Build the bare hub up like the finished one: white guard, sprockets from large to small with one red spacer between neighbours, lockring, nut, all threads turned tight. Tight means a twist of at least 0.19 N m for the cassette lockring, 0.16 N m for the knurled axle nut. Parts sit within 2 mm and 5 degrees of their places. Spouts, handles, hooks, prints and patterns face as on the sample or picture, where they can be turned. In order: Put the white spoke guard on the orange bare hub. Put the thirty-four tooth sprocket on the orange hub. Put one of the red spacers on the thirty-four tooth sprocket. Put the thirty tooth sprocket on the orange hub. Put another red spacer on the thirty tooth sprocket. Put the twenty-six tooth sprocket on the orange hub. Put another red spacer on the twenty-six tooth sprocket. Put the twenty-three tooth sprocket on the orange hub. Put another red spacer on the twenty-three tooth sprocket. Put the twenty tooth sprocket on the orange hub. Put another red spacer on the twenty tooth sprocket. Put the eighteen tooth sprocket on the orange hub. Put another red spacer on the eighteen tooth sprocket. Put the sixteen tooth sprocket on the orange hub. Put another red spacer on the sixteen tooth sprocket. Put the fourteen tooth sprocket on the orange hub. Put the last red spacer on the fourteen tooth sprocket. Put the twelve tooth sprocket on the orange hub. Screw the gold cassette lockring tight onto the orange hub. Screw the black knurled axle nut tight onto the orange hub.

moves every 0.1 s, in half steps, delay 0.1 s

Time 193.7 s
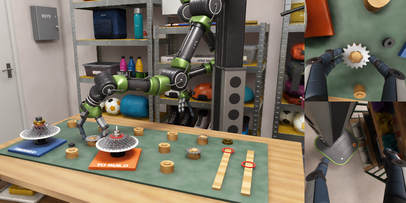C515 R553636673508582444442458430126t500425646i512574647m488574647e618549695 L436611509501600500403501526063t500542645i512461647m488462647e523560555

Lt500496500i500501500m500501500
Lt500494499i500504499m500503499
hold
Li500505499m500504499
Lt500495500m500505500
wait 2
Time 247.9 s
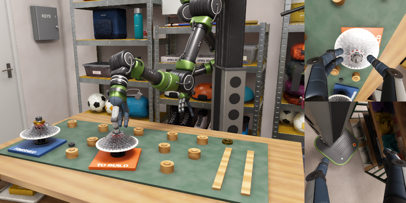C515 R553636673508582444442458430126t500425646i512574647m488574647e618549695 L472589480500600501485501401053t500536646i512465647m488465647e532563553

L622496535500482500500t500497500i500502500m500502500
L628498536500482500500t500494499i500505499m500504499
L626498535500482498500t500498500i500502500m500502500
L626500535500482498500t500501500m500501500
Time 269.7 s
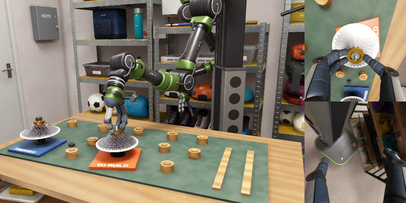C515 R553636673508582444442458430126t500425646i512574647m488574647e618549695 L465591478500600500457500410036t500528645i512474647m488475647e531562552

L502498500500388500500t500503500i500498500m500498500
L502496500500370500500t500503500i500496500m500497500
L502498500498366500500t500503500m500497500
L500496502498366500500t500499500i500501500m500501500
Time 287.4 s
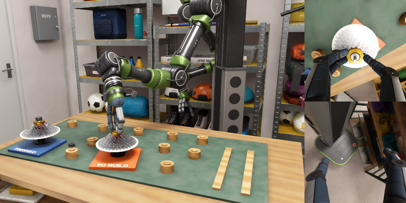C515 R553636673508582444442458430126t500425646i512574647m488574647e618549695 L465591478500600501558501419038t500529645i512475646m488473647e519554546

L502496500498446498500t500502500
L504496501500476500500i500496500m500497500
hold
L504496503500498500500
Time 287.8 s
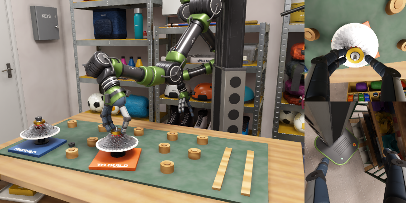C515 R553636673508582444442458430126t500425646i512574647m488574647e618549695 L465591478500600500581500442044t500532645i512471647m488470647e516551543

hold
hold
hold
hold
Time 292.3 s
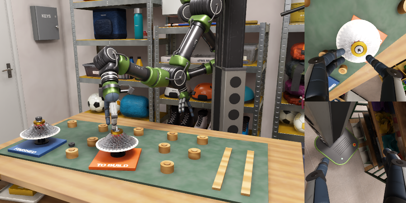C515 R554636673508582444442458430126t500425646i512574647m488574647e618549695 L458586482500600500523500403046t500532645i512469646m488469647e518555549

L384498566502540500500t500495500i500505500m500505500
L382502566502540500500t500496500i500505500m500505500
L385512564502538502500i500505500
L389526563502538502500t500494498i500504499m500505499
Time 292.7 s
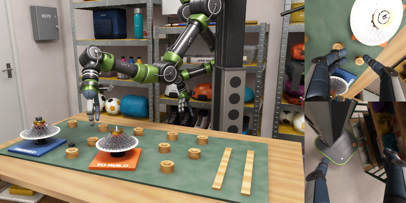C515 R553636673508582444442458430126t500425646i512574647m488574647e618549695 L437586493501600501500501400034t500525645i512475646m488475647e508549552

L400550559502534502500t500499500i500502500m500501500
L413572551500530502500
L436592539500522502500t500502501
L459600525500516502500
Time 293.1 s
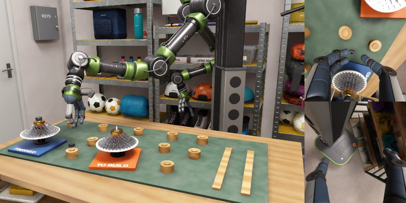C515 R553636673508582444442458430126t500425646i512574647m488574647e618549695 L419596502501600501480502402029t500523645i512477646m488477646e500543555

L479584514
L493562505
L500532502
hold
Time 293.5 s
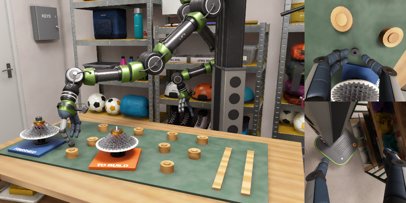C515 R553636673508582444442458430126t500425646i512574647m488574647e618549695 L414610505501600502474502403030t500524645i512477646m488477647e497541555

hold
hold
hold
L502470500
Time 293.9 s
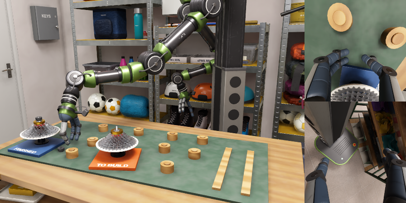C515 R553636673508582444442458430126t500425646i512574647m488574647e618549695 L414611505500600502475502403030t500524645i512477646m488477647e497541555

L501444496502502500500
L497444483505514505500
L492464466509526508500
L490484455510534512500
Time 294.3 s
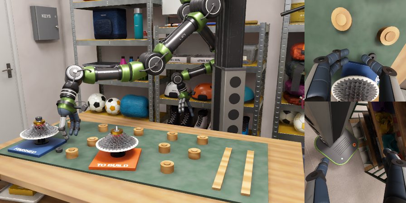C515 R553636673508582444442458430126t500425646i512574647m488574647e618549695 L414604503499600503470503405030t500524645i512477646m488477647e499541553

L488494453510534512500
L492502464506528511500
L494506475505518507500
L498506489501510504500
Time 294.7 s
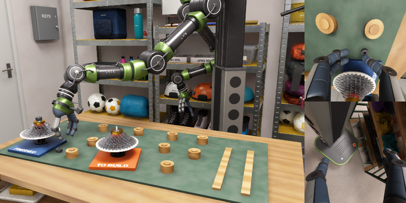C515 R553636673508582444442458430126t500425646i512574647m488574647e618549695 L412603496494599509452505412030t500524645i512477646m488477647e499539547

hold
L502500502
hold
hold
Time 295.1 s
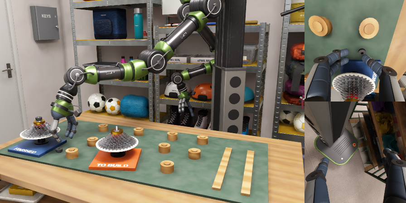C515 R553636673508582444442458430126t500425646i512574647m488574647e618549695 L411604494493599510450505414030t500524645i512477646m488477647e499538547

hold
hold
hold
L501498504
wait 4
R502504502 L502496500
R502512502e500512500 Le500512500
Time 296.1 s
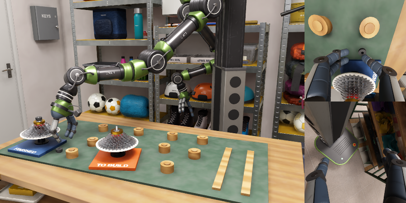C515 R553636673508582444442458430126t500425646i512574647m488574647e618549695 L411604495493599510450505414030t500524645i512477646m488477647e499538547

R502522502e500522502 Le500524500
R502530500e500532502 L502496502e502536500
R502534500e500538500 Le502540500
R502540502e500544500 Le500544500
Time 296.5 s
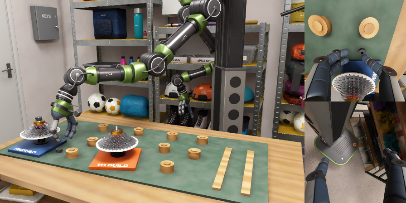C515 R554641673508582444442458430126t500425646i512574647m488574647e618554695 L411604495493599510450505414030t500524645i512477646m488477647e499544547

R502546502e500548500 Le500546500
R502548502e500550500 Le498546498
R502546500e500548500 Le498544498
R500544500e500544500 Le496540497
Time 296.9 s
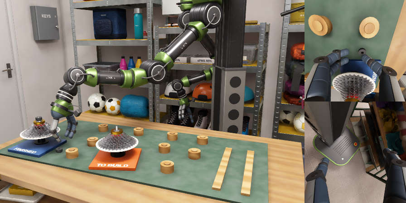C515 R553649673508582444442458430126t500425646i512574647m488574647e618562695 L411604495493599510450505414030t500524645i512477646m488477647e499552547

R502538500e500540500 L502498502e496534497
R502532502e498532500 Le496526497
R502524502e500524500 L502500502
hold
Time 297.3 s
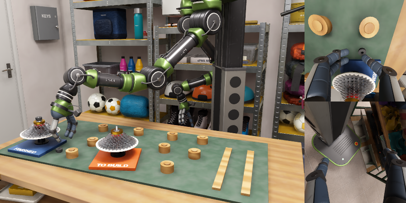C515 R553655673508582444442458430126t500425646i512574647m488574647e618568695 L411604495493599510450505414030t500524645i512477646m488477647e499557547

hold
hold
hold
L498474498498506500500
L493452495496514497500
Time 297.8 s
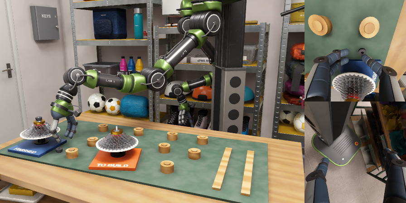C515 R553656673508582444442458430126t500425646i512574647m488574647e618569695 L411604495493599510450505414030t500524645i512477646m488477647e499558547

L483452491491524494500
L478478488489532492500
L478526488487534492500
L480562488489530492500
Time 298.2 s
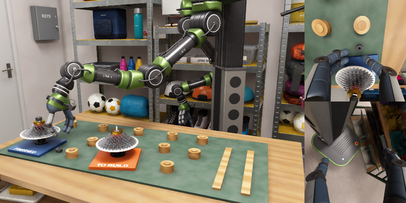C515 R553656673508582444442458430126t500425646i512574647m488574647e618569695 L408598493498600506438503422030t500524645i512477646m488477647e495552545

L489572494493520495500
L496558497
L500532500
hold
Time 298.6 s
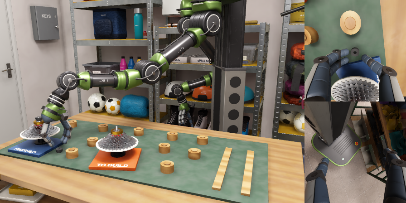C515 R553656673508582444442458430126t500425646i512574647m488574647e618569695 L406610491502600502429503429030t500524645i512477646m488477647e493549544

hold
hold
L503508505
L503516505
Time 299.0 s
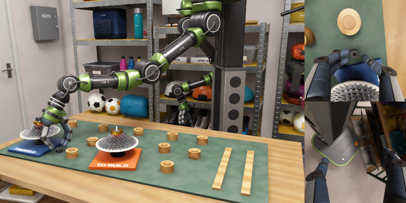C515 R553656673508582444442458430126t500425646i512574647m488574647e618569695 L406611491502600502429502429030t500524645i512477646m488477647e493550544

L503520505
L502518502
L502512500
L502506500
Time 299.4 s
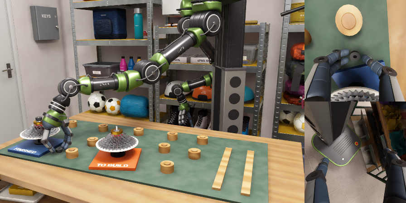C515 R553656673508582444442458430126t500425646i512574647m488574647e618569695 L406615491502600502429502429030t500524645i512477646m488477647e493549544

L502502500
L502500502
Lt500492500i500508500m500508500
Lt500498500i500501500m500501500
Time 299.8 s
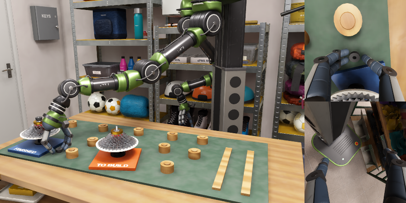C515 R554656673508582444442458430126t500425646i512574647m488574647e618569695 L406615491501600502429502429028t500523645i512478646m488478647e493549544

Lt500495498i500503499m500504499
Lt500493498i500505499m500505499
Lm500506499
hold
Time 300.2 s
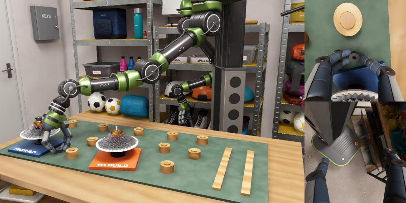C515 R553656673508582444442458430126t500425646i512574647m488574647e618569695 L406616491501600502429502429019t500518644i512482646m488482646e493549544

hold
Lt500495499i500504499m500504499
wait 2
R502498500 L504496503
R502488500e500490502 L504486503e502490500
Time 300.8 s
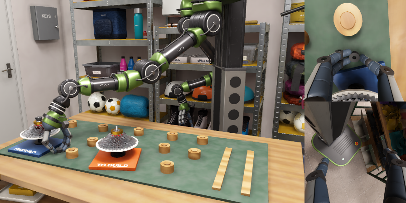C515 R553656673508582444442458430126t500425646i512574647m488574647e618569695 L406615491501600502429502429018t500518645i512482646m488483646e493549544

R502474502e500474500 L502472502e500474500
R502458502e500460498 L500452500e500458500
R502444502e502452500 L502440500e500454500
R502442500e502450500 L502438502e502454500
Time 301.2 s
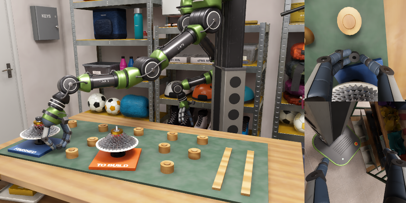C515 R553649673508582444442458430126t500425646i512574647m488574647e619563695 L406609491501600502429502429018t500518645i512482646m488483646e493544544

R502446500e500452500 L504442503e502454500
R502454502e498454500 L502450502e500452500
R502454502e498454500 L502450502e500452500
R502454502e498454500 L502452502t500494498i500505499e500450500
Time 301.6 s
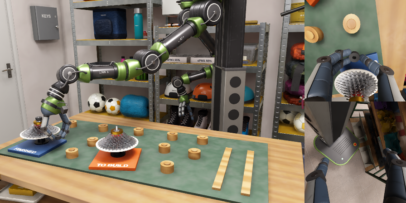C515 R553640673508582444442458430126t500425646i512574647m488574647e619555695 L406600491502600502429502429018t500518645i512482646m488483646e493536544

R502452500e498452500 L502450502e500450500
R502452500e498452500 L502450502e500450500
R502452502e498452500 L502450500e500450500
R502454502e498454500 L502450500e500450500
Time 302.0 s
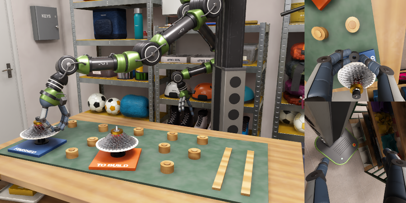C515 R553631673508582444442458430126t500425646i512574647m488574647e619546695 L406591491501600502429502429018t500517645i512482647m488483646e493527544

R502454502e498454500 L502450500e500452500
R502456500e498454502 L502452502e500454500
R502454502e498454500 L502452502e500454500
R502460502e498456500 L504456503e500452500
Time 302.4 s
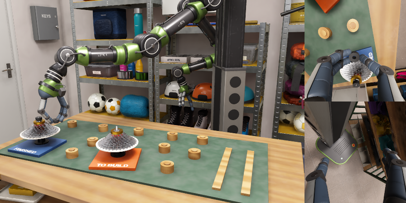C515 R553623673508582444442458430126t500425646i512574647m488574647e619538695 L406583491501600502429502429018t500517645i512482647m488483646e493519544

R502470502e494460499 L504466503e498452500
Le498468500
hold
hold
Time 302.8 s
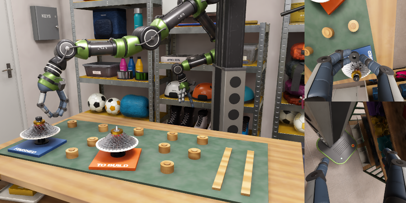C515 R554620673508582444442458430126t500425646i512574647m488574647e618533695 L406579491502600502429502429018t500517645i512482647m488483646e493513544

hold
hold
L504496501500498502500
L516490499500488502500
L531486496500476502500
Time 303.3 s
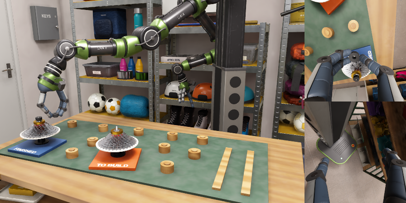C515 R553620673508582444442458430126t500425646i512574647m488574647e618533695 L406579491501600502430502429018t500517645i512482647m488483646e494515545

L546486492500460500500
L557492490500450500500
L563496487500444500500
L567498488498442500500
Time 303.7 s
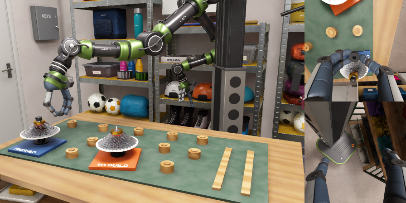C515 R553620673508582444442458430126t500425646i512574647m488574647e618533695 L414578489500600502449502414018t500517645i512482647m488483646e499522546

L565496488498442500500
L565496488500442500500
L565498488500442500500
L568498486500442500500
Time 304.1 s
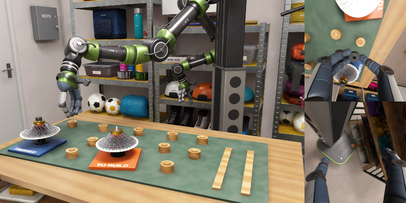C515 R553620673508582444442458430126t500425646i512574647m488574647e618533695 L425578487499600502482501402018t500517645i512482647m488483646e504528548

L567498488500442500500
L566496486500442500500
L565498488502442500500
L566496486502442500500
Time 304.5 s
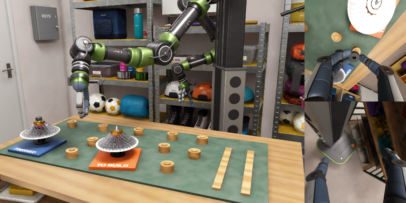C515 R553620673508582444442458430126t500425646i512574647m488574647e618533695 L437578484498600501518502402018t500517645i512482647m488483646e508531547

L567498488502442500500
L565498488500442498500
L565498488502444498500
L565496488502444500500
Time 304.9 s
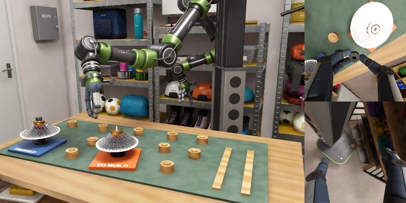C515 R553620673508582444442458430126t500425646i512574647m488574647e618533695 L448578482497600501551503414018t500517645i512482647m488483646e511533546

L567498488502442500500
L567502488502442500500
L563514487502444498500
L559526488502448498500
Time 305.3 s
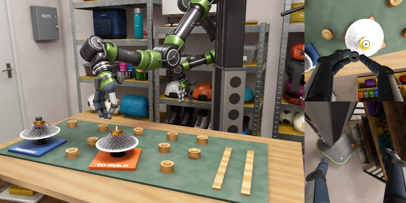C515 R553620673508582444442458430126t500425646i512574647m488574647e618533695 L459578479496600501578504437018t500517645i512482647m488483646e515534543

L542528493505464497500
L523522496505482495500
L508512499505494495500
R502498502
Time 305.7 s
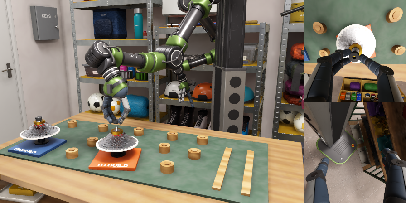C515 R553620673508582444442458430126t500425646i512574647m488574647e618533695 L466583478498600503589503454018t500517645i512482647m488483646e516533541

hold
hold
hold
L502500502
L502504502
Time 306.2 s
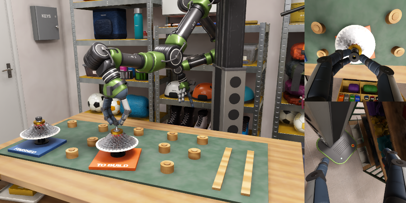C515 R553619673508582444442458430126t500425646i512574647m488574647e618533695 L466584478499600504589503455018t500517645i512482647m488483646e516533541

L502506502
L502506502
L502506502500500502500i500506497
L502508502
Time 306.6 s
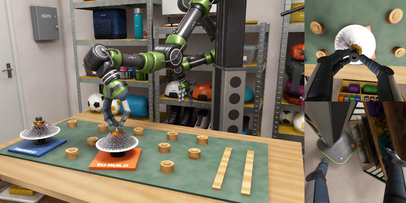C515 R553619673508582444442458430126t500425646i512574647m488574647e618533695 L466585478499600504589503455018t500517645i512482647m488483646e516533541

L502510502
L502510502
hold
hold
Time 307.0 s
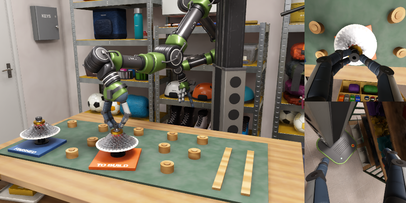C515 R553619673508582444442458430126t500425646i512574647m488574647e618533695 L466587478498600504589504455018t500518645i512483646m488483646e516533541

hold
L502498502498546502500t500493498
L500498502496592501500t500492497i500507498m500505498
L499498504494626501500m500505499
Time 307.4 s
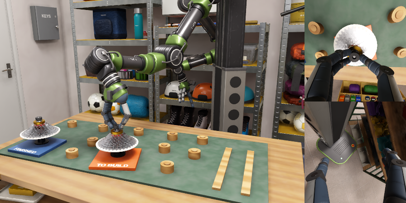C515 R553619673508582444442458430126t500425646i512574647m488574647e618533695 L466587478498600504582504443018t500517645i512482646m488483646e518536544

L499498504494634501500m500504499
L501498504494636501500
L501498504494636501500
L501498504496634501500
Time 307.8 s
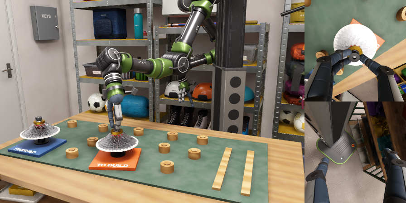C515 R553619673508582444442458430126t500425646i512574647m488574647e618533695 L465587478500600502515502401017t500518645i512483646m488484646e528545551

L501498504498626502500
L501498504498594502500
L502498502499548504500t500494498i500505499m500502499
L504498503500478502500t500498500i500502500m500501500
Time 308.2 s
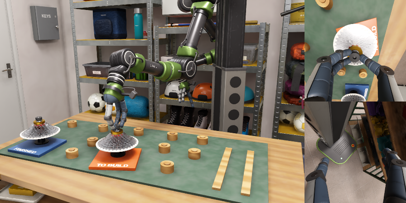C515 R553619673508582444442458430126t500425646i512574647m488574647e618533695 L465587478501600500449500414017t500518645i512483646m488484646e534548553

L504498503502418500500t500501500i500499500m500499500
L503498505500382500500t500502500i500498500m500498500
L502498502498368500500
L502498502498364500500i500499500
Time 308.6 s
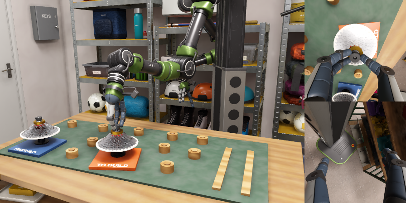C515 R553619673508582444442458430126t500425646i512574647m488574647e618533695 L465588478500600501493501400021t500520645i512482646m488482646e529545552

L500496500498364500500
L502496500498364500500
L502496502498370498500t500501500i500503500m500503500
L502496502500398498500t500498500i500501500m500501500
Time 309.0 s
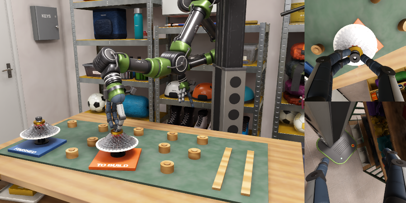C515 R553619673508582444442458430126t500425646i512574647m488574647e618533695 L466588478499600500569501427022t500521645i512481646m488481646e518537545

L504496503500440498500t500495498i500503499m500504499
L502496500500512500500t500501500i500499500m500499500
L502496502500576502500t500498500i500502500m500502500
L502496502500618502500t500495499i500505499m500504499
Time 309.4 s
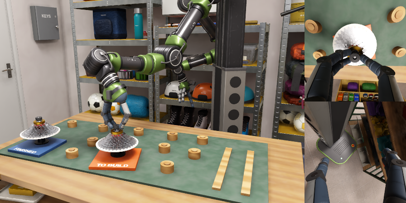C515 R553619673508582444442458430126t500425646i512574647m488574647e618533695 L465588478500600500585500447020t500520645i512482646m488483646e517536544

L502498502500632500500t500494498m500505499
L502498502498636500500t500494498
L500498502498636500500t500494498m500505499
L502498502498636502500t500493498i500505499
